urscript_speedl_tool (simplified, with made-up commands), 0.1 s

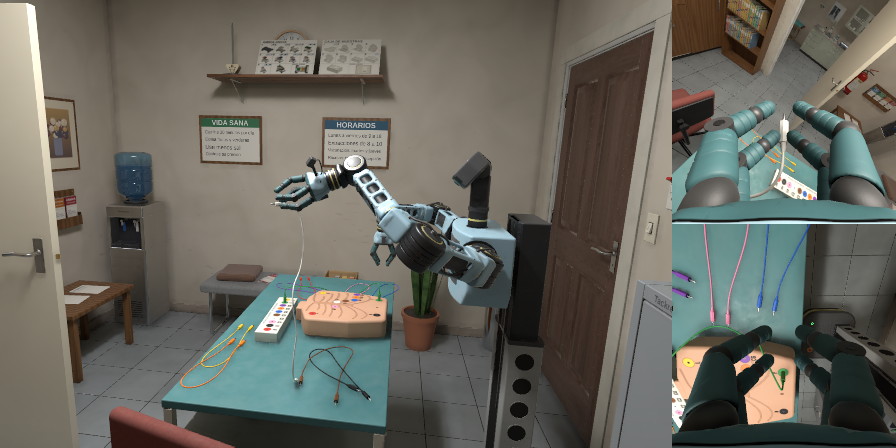R 209 496 1750, 1 100 8, 99 0 -15, 23, tips 18 -20 131, 19 20 131, -19 20 131, -19 -19 131. L -146 164 1196, -93 37 -4, -22 -45 87, 17, tips 19 17 131, 19 -17 131, -19 -11 130, -19 10 130. Base. Camera 693, 0 19 98, 100 -2 0

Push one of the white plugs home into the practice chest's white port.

right: speedl(in_tool([0.000, 0.000, 0.000, 0.00, 0.00, 0.00]), a=5)
right: rq_move(202)
right: set_thumb([0.000, 0.000, 0.000])
right: set_index([0.000, 0.000, 0.000])
right: set_middle([0.000, 0.000, 0.000])
right: set_ring([0.000, 0.000, 0.000])
left: speedl(in_tool([-0.265, 0.001, 0.001, 0.10, -0.35, -1.13]), a=5)
left: rq_move(216)
left: set_thumb([0.000, 0.000, 0.000])
left: set_index([0.000, 0.000, 0.000])
left: set_middle([0.000, 0.000, 0.000])
left: set_ring([0.000, 0.000, 0.000])
set_base([0.000, 0.000, 0.00])
